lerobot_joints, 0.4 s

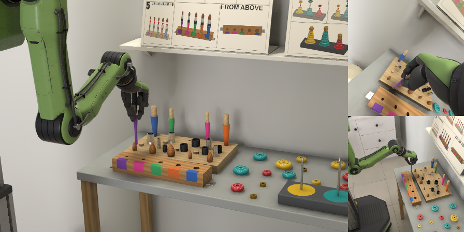R joints -2 -1 115 -73 -2, 476 -149 161, 6 0 -100, 100 2 6, 5, tips 15 37 124, 23 56 125, 6 56 125, -10 43 56. Torso joints 861. Base. Camera -969 -985 707, 85 42 -31, 43 -90 -3
{"j1.pos": -1.7, "j2.pos": -0.9, "j3.pos": 115.2, "j4.pos": -73.1, "j5.pos": -1.6, "grip.pos": 5, "thumb_x.pos": 15.4, "thumb_y.pos": 36.7, "thumb_z.pos": 123.9, "index_x.pos": 23.2, "index_y.pos": 56.2, "index_z.pos": 125.0, "middle_x.pos": 5.8, "middle_y.pos": 56.3, "middle_z.pos": 125.1, "ring_x.pos": -10.3, "ring_y.pos": 42.6, "ring_z.pos": 56.3, "t1.pos": 861.1, "forward.pos": 0.0, "left.pos": 0.0, "turn_left.pos": 0.0}

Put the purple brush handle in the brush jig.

{"j1.pos": -8.8, "j2.pos": -3.0, "j3.pos": 119.2, "j4.pos": -70.7, "j5.pos": -4.6, "grip.pos": 0, "thumb_x.pos": 15.4, "thumb_y.pos": 50.7, "thumb_z.pos": 118.9, "index_x.pos": 21.8, "index_y.pos": 49.4, "index_z.pos": 122.9, "middle_x.pos": 5.5, "middle_y.pos": 49.0, "middle_z.pos": 121.8, "ring_x.pos": -10.3, "ring_y.pos": 43.1, "ring_z.pos": 55.8, "t1.pos": 861.1, "forward.pos": 0.0, "left.pos": 0.0, "turn_left.pos": 0.0}
